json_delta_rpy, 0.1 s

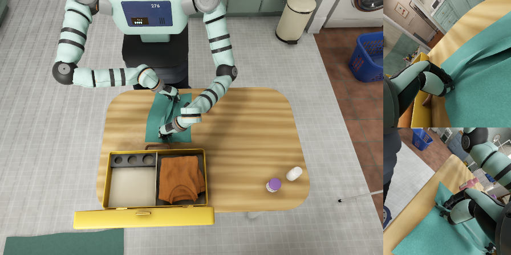R 313 80 11, 1 2 -100, 15 99 2, 0, tips 14 36 102, 18 48 104, 4 49 104. L 502 62 12, 1 -2 -100, -16 99 -2, 0, tips 14 -35 103, 18 -45 105, 5 -46 104. Base. Camera 960 151 981, -46 1 -89, 2 100 1

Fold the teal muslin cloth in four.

{"right": {"position": {"x": 0.6, "y": 0.0, "z": 0.8}}, "left": {"position": {"x": -0.4, "y": 0.4, "z": 1.5}}}
